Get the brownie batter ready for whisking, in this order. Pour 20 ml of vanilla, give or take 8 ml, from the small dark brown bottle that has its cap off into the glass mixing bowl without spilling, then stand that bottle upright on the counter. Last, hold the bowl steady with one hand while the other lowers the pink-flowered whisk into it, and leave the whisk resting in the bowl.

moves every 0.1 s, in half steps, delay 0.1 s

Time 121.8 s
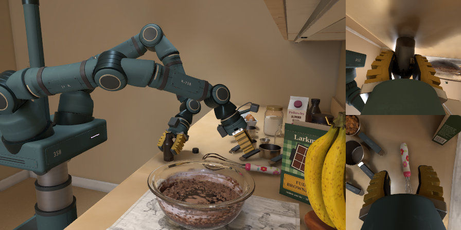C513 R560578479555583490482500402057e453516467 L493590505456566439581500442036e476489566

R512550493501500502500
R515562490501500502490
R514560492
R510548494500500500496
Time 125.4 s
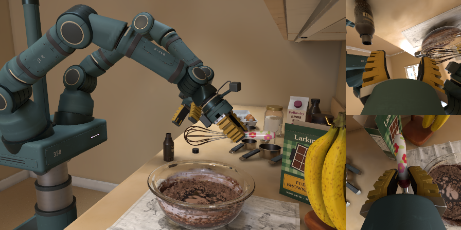C513 R543556440565570470459500409019e435484451 L508561492462570439558466426064e470478563

R468486404495520492500e479488478 L524500440487522472500
R470490403493522493500e484494479 L526500439486520471495
R474494403493522493500 L525500437486520471500
R480496404495522492500 L524500440487522472495
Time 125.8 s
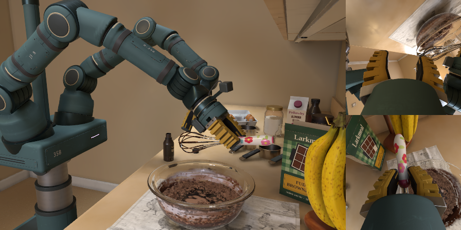C513 R536554419564565459446500416019e431481446 L513561479467572438535449422057e473484556

R481498406495524492500 L524502440487522472500
R482500415494522494500 L524504440486520471497
R487500435495516496500 L525514435486520471500
R492498458496510498500 L526524432487520472500
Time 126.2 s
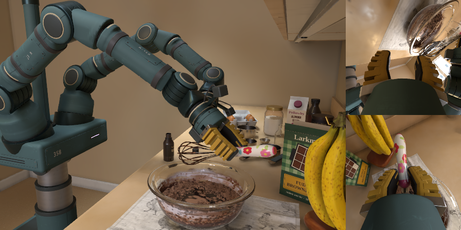C513 R531553399559559446433500426019e430483443 L519561465472572436510436424051e475491548

R497498480498506497500 L528536428487522472500
R500500496499502498500 L527540431489520474500
L520534450490514480500
L513522468494508487500
